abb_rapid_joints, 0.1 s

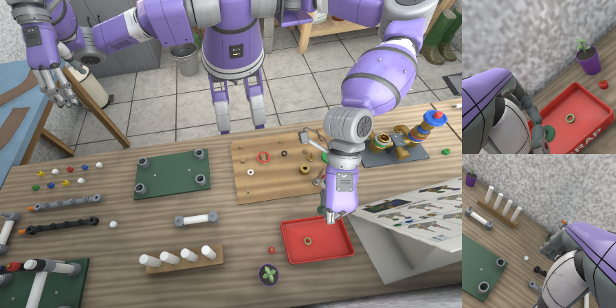R joints 3 70 77 124 91 -110 15, 295 -437 317, 0 0 -100, 100 0 0, 96, tips 15 -12 123, 21 106 124, 4 106 125, -13 107 122. L joints 123 35 -113 86 64 -44 57, 648 125 107, 6 -1 -100, -98 19 -6, 0, tips 17 -36 106, 19 -53 108, 7 -44 67, -10 -42 59. Torso joints 443. Base. Camera 791 -78 663, -53 -1 -85, 14 99 -9
T_ROB_R: MoveAbsJ [3.4,69.6,77.5,124.1,91.1,-110.4,15.2], vmax, fine, tool0;
T_ROB_R: g_MoveTo 96.0;
T_ROB_R: Set_thumb [14.9,-12.0,123.1];
T_ROB_R: Set_index [21.1,105.6,124.2];
T_ROB_R: Set_middle [3.9,106.3,125.3];
T_ROB_R: Set_ring [-12.6,106.7,121.6];
T_ROB_L: MoveAbsJ [123.1,34.8,-113.0,85.9,63.8,-43.7,56.7], vmax, fine, tool0;
T_ROB_L: g_MoveTo 0.0;
T_ROB_L: Set_thumb [17.5,-36.1,105.9];
T_ROB_L: Set_index [18.9,-53.4,107.9];
T_ROB_L: Set_middle [6.6,-43.8,66.8];
T_ROB_L: Set_ring [-10.0,-41.6,59.4];
Set_torso [442.5];
Set_base [0.0,0.0,0.0];

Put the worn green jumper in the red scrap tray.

T_ROB_L: MoveAbsJ [119.0,24.9,-111.6,73.6,65.4,-42.2,54.8], vmax, fine, tool0;
T_ROB_L: Set_thumb [17.7,-38.8,104.9];
T_ROB_L: Set_index [19.7,-50.9,106.1];
T_ROB_L: Set_middle [6.5,-43.7,66.7];
T_ROB_L: Set_ring [-10.0,-41.3,60.0];
Set_base [0.0,0.2,0.0];
